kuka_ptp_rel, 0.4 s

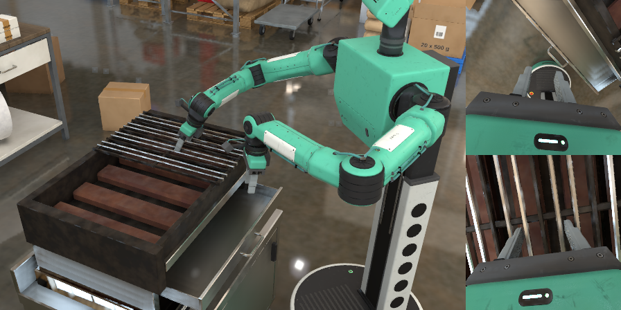R joints 52 50 -59 99 41 -91 85, 648 -376 1006, 32 -30 -90, -69 -72 0, 72. L joints 89 35 -92 110 -96 84 -115, 551 100 1112, 10 -5 -99, -18 -98 3, 40. Torso joints 782. Camera 1018 1314 2017, -27 -81 -52, -95 32 1

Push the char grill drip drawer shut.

R: PTP_REL {A1 4.38, A2 0.75, A3 2.52, A4 6.03, A5 4.10, A6 -8.56, A7 0.89}
L: PTP_REL {A1 -9.12, A2 1.11, A3 -7.73, A4 6.29, A5 -19.39, A6 -12.50, A7 -1.64}
